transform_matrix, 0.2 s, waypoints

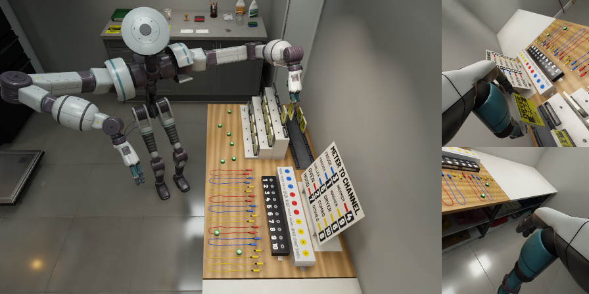R 579 -308 1097, 0 0 -100, 100 0 0, 119, tips 21 -14 152, 30 130 154, 6 130 155. L 674 592 1253, 12 17 -98, -87 50 -2, 45, tips 22 -13 153, 22 -102 154, 9 -56 78. Base. Camera 1521 -386 2194, -58 35 -73, 51 86 1
right matrix: 0.001 1.000 0.000 0.579 1.000 -0.001 -0.002 -0.308 -0.002 0.000 -1.000 1.097; gripper: 0.119; thumb: 0.021 -0.014 0.152; index: 0.030 0.130 0.154; middle: 0.006 0.130 0.155
left matrix: -0.484 -0.867 0.121 0.674 -0.850 0.498 0.170 0.592 -0.208 -0.020 -0.978 1.253; gripper: 0.045; thumb: 0.022 -0.013 0.153; index: 0.022 -0.102 0.154; middle: 0.009 -0.056 0.078
base: 0.000 0.000 0.000

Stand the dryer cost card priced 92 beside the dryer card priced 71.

right matrix: 0.001 1.000 0.000 0.578 1.000 -0.001 0.000 -0.308 0.000 0.000 -1.000 1.097
left matrix: -0.484 -0.866 0.125 0.687 -0.850 0.499 0.169 0.575 -0.209 -0.024 -0.978 1.216; gripper: 0.030; thumb: 0.023 -0.034 0.151; index: 0.024 -0.082 0.152
